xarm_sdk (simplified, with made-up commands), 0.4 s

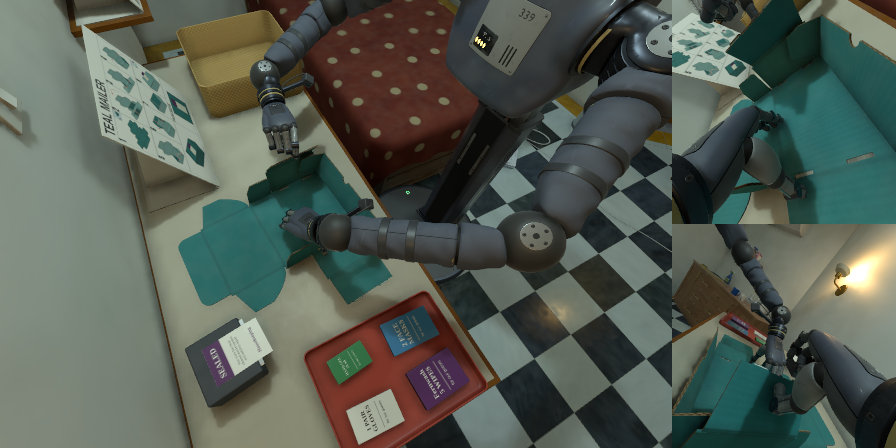R 528 -122 940, 14 61 -78, 17 76 63, 28, tips 17 17 106, 16 77 108, 6 43 74, -10 40 66, -22 39 60. L 572 16 814, 3 -3 -100, -18 98 -3, 96, tips 15 14 121, 21 -106 124, 4 -106 125, -13 -107 122, -28 -104 102. Camera 714 338 1513, -27 -39 -88, -85 52 3
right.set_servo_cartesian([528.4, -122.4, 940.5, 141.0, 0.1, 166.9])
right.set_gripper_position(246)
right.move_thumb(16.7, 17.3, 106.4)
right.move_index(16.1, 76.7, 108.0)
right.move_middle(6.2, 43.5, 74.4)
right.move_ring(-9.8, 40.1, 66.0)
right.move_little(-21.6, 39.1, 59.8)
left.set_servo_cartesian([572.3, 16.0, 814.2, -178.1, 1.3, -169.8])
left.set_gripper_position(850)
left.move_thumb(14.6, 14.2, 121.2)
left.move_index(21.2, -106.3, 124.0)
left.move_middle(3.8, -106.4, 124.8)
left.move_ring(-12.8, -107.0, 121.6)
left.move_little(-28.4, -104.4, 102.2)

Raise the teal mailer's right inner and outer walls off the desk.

right.set_servo_cartesian([529.7, -122.7, 937.6, 141.0, 0.1, 166.9])
right.set_gripper_position(253)
right.move_thumb(15.7, 16.2, 106.5)
right.move_middle(6.2, 43.4, 74.7)
right.move_ring(-9.8, 40.1, 66.3)
right.move_little(-21.3, 39.1, 60.1)
left.set_servo_cartesian([568.1, 22.8, 786.0, -180.0, -0.1, -169.7])
left.set_gripper_position(802)
left.move_thumb(17.3, 8.1, 122.4)
left.move_middle(3.5, -93.4, 128.1)
left.move_ring(-12.8, -107.2, 121.5)
left.move_little(-28.3, -104.5, 102.1)
